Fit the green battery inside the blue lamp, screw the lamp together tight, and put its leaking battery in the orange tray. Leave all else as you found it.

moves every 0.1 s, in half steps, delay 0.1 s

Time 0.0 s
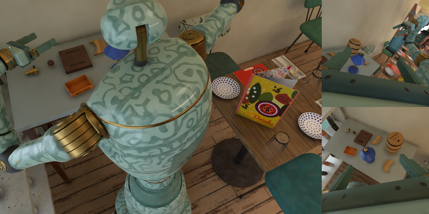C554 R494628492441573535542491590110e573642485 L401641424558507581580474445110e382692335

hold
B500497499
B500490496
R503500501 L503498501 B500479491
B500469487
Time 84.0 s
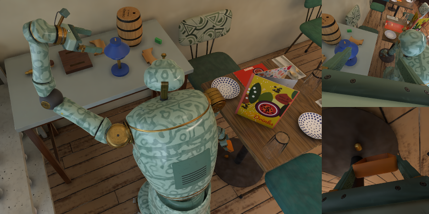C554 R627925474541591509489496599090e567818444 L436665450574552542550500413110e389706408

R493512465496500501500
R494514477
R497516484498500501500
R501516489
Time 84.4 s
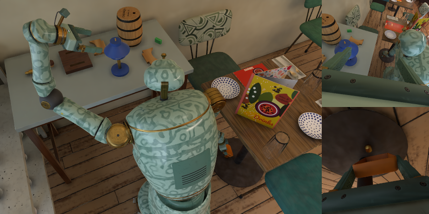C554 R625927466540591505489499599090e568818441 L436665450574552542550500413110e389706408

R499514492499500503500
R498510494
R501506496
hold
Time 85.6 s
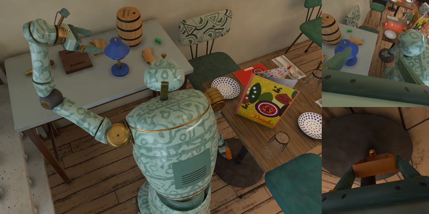C554 R625932464539592505489499599090e575817445 L436665450574552542550500413110e389706408

R489504497
R489504497
R489504497499500503500
R487502500
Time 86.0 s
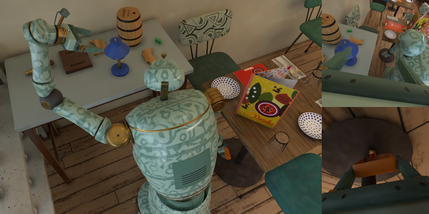C554 R623933464539592504490500599090e575817445 L436665450574552542550500413110e389706408

R485504499
R483504499501500502500
R483502499
R483502499501500504500
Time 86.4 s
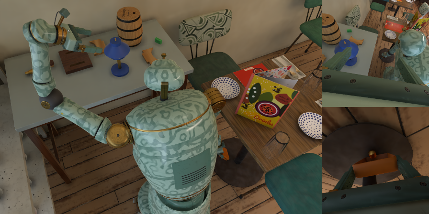C554 R620934464537593504490500599090e574817445 L436665450574552542550500413110e389706408

R482500497
R484500497499500503500
R489500499499500503500
R492500501
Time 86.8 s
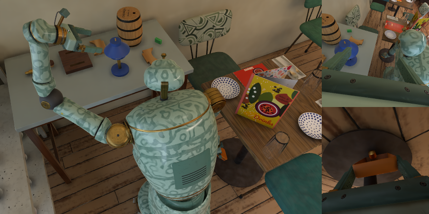C554 R616934463535593504490500599090e571817444 L436665450574552542550500413110e389706408

hold
hold
hold
R501498497
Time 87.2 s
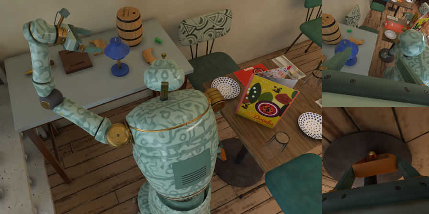C554 R615934463535594504490500599090e570817444 L436665450574552542550500413110e389706408

R500500494501500497500
R499500485502500493500
R498502482502500493500
R498500475501500496500
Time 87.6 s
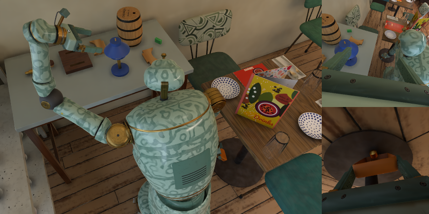C554 R615935461537593505490499599090e569818443 L436665450574552542550500413110e389706408

R499500473501500496500
R501500472
R502502474
R501502477499500498500
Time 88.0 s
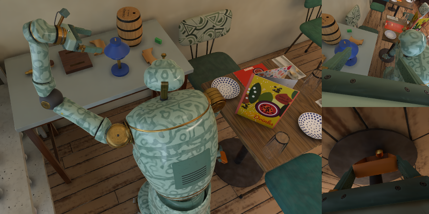C554 R615935456540592505489499599090e568818440 L436665450574552542550500413110e389706408

R500500481
R499498484
R501498485
R502500487
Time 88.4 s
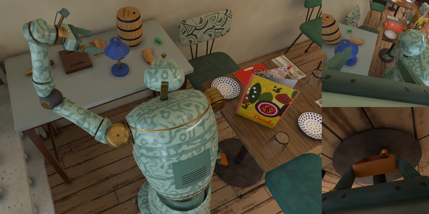C554 R615935452540591505489500599090e567818438 L436665450574552542550500413110e389706408

R503500489
R503498489
R501498489
R501500489
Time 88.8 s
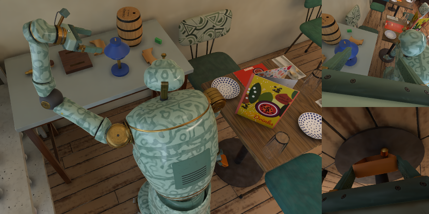C554 R616935450540591505489500599090e567818436 L436665450574552542550500413110e389706408

R500500487
R502498487
R501498489
R499500492
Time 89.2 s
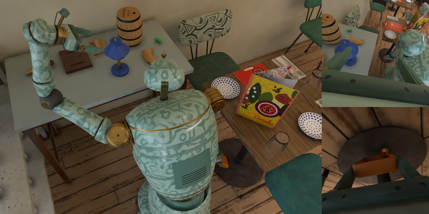C554 R616935447540591505489500599090e567818434 L436665450574552542550500413110e389706408

R500500494
hold
hold
hold
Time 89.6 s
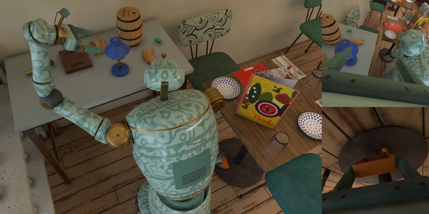C554 R616935446540591505489500599090e567818433 L436665450574552542550500413110e389706408

hold
hold
R501498504500502500500
R500498506500506500500
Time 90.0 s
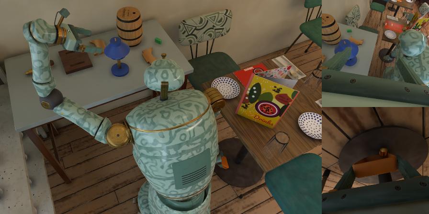C554 R616935446540591505489500599090e567818433 L436665450574552542550500413110e389706408

R500498513501512502500
R499496517499516504500
R501496521499518504500
R501496523499518504500
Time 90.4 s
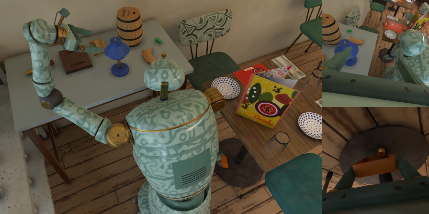C554 R616935449539592501498500600090e567818436 L436665450574552542550500413110e389706408

R502496525501518504500
R504496526501518504500
R501498523501514504500
R498498520499512504500
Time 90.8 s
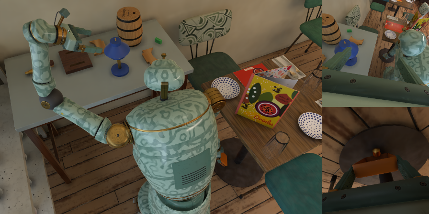C554 R616934453536593497510499599090e568818441 L436665450574552542550500413110e389706408

R494496515499506504500
R490496509501502504500
R487498504
R484498503501500502500
